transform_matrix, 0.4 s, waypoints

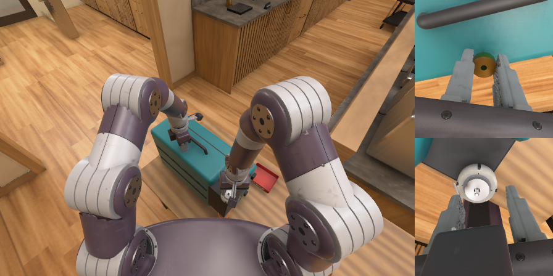R 280 -90 350, 0 -1 -100, 0 -100 1, 52. L 471 106 368, -1 0 -100, -92 -40 1, 26. Base. Camera 17 2 1040, 60 0 -80, 0 -100 0
right matrix: 1.000 -0.004 -0.004 0.280 -0.004 -1.000 -0.015 -0.090 -0.004 0.015 -1.000 0.350; gripper: 0.052
left matrix: 0.403 -0.915 -0.009 0.471 -0.915 -0.403 -0.004 0.106 0.000 0.010 -1.000 0.368; gripper: 0.026
base: 0.000 0.000 0.000

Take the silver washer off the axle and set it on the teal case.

right matrix: 1.000 0.000 -0.001 0.278 0.000 -1.000 0.000 -0.084 -0.001 0.000 -1.000 0.350
left matrix: 0.402 -0.915 -0.004 0.491 -0.915 -0.402 0.004 0.128 -0.005 0.002 -1.000 0.368; gripper: 0.000
base: 0.000 0.000 0.001
